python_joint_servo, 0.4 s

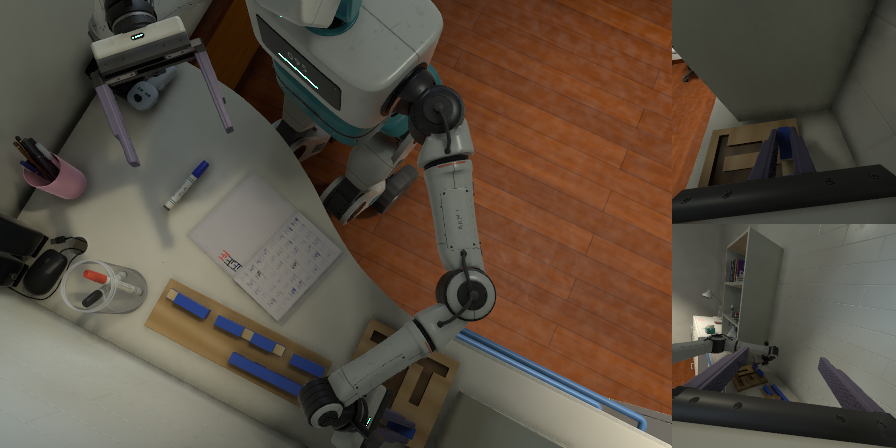R joints 66 21 -18 129 -106 74 16, 396 22 433, 39 92 -9, 92 -39 7, 128. L joints 81 55 -83 70 -135 110 114, 483 605 65, -21 67 -71, 96 29 0, 21. Torso joints 213. Base. Camera 429 350 1104, -14 -12 -98, -69 72 1
right.servo_j([1.160, 0.367, -0.313, 2.254, -1.857, 1.299, 0.284])
right.gripper.move(0.128)
left.servo_j([1.416, 0.967, -1.446, 1.218, -2.349, 1.920, 1.997])
left.gripper.move(0.021)
torso.move(0.213)
base.move(0.000, 0.000, 0.000)

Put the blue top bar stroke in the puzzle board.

left.servo_j([1.410, 0.964, -1.445, 1.211, -2.348, 1.917, 2.003])
left.gripper.move(0.000)
